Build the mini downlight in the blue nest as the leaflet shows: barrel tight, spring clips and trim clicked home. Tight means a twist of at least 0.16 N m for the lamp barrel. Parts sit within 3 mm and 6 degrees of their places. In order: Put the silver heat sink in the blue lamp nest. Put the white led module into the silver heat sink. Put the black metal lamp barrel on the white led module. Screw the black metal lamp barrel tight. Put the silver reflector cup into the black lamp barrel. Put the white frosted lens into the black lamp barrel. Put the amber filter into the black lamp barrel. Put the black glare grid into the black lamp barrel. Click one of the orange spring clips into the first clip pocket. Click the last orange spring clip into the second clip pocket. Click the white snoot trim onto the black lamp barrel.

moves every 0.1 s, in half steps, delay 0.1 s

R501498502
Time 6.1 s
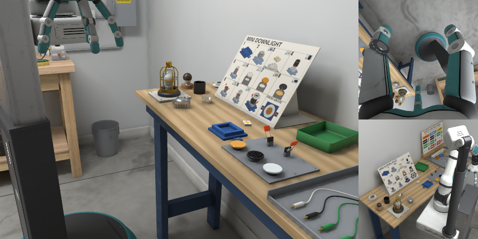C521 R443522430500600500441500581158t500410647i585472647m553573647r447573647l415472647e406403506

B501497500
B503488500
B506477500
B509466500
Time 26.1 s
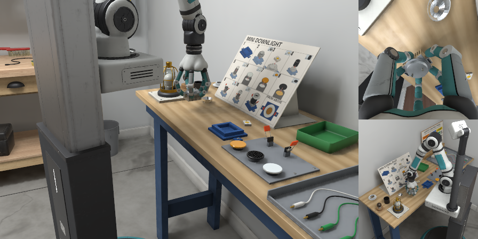C521 R516581539500600499552499414053t500470646i536488646m520529646r479530646l462487646e477430506

R544476433499432498500i492505498m497490497r502491498l508505498
R540486429499434498500
R535496424498436496500
R532504421497436497500
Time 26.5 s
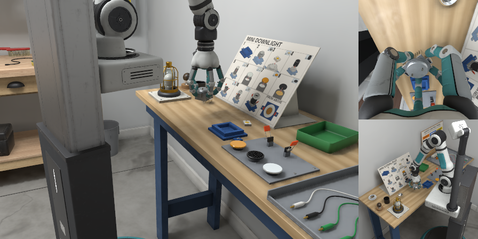C521 R525578524502600500586498449053t500470646i536488646m520529646r479530646l462487646e477428499

R529508420497438497500
R529512420499442498500
R528514421499444498500m498490497r502490497
R528516421499446498500
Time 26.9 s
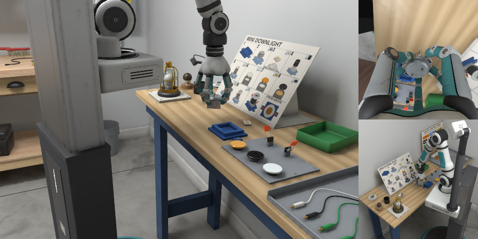C521 R532580507503600500600497491053t500470646i536488646m520529646r479530646l462487646e482429493

R528516421498448496500
R527518424498452496500
R522516433499458498500
R517514441499464498500
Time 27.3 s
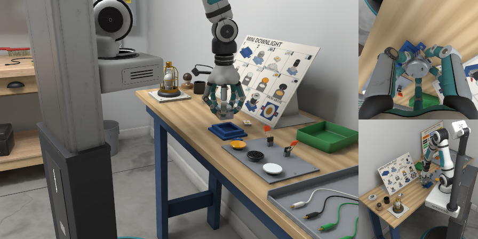C521 R538584491504600502596495526053t500470646i536488646m520529646r479530646l462487646e488431487

R512512459499474498500
R508508474499482498500
R503502488497490499500
hold
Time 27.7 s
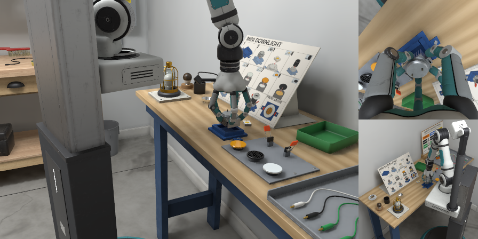C521 R540586485505600502591495540053t500470646i536488646m520529646r479530646l462487646e491433484

hold
Rm499489497r501490497l508506498
hold
hold
R498498501
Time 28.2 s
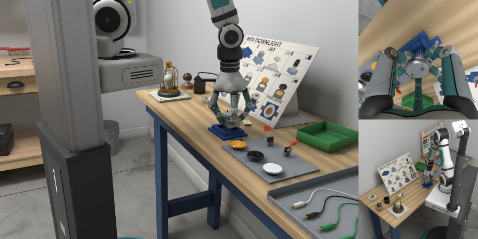C521 R540586485505600502591495540053t500470646i536488646m520529646r479530646l462487646e491433484

hold
hold
hold
R495510503500502500500
R494520505498504501500
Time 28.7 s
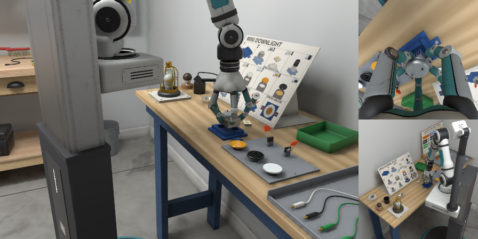C521 R539587485505600502592495540053t500470646i536488646m520529646r479530646l462487646e492433485

R495522504
R498520501
R497518499
R500514500
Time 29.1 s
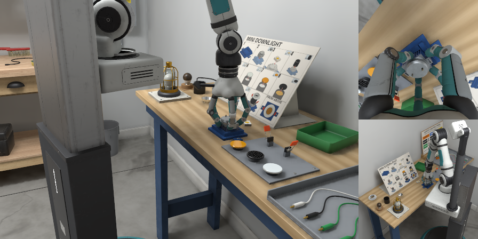C521 R539592486504600501592496539052t500470646i536488646m520529646r479530646l462487646e496436485

R500508500
Rt500505498i492506497r500489497l508506497
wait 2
Rt500503499i496503499m499495499r500495499l504503499
Rt500500501i500500501m500500501r501500500l500500501
Rt500499500m501500500r500501500l499500500
Ri501500500m501500500r499500500
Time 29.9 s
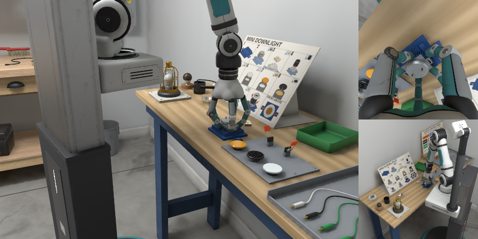C521 R539592486504600501592496539054t500469646i537487646m520530647r479531646l461487646e497436485

Rt500498500i501500500m501500499r499500500l499500500
Rt500498500i502500500m501501500r499501500l499500500
Rt500493500i506498500m504504499r496504499l495499500
Rt500486501i510498501m506506500r494506500l491498500
Rt500484501i512497501m504504500r496504500l489498500
Rt500490501i510498501r499501500l490498501
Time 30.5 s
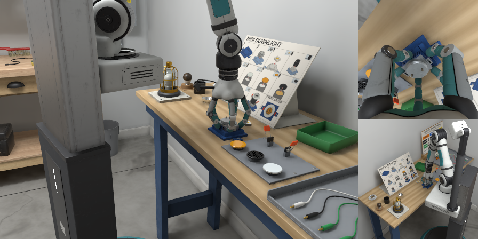C521 R539593486504600501592496539069t500460646i542486646m525535646r474536646l457485645e497436485

R497494499t500498500i501500500r501499500l490498501
R497480499t500502500i497501500l492498502
R497464499i495501500l499500501
R495450498i496501500l505501500
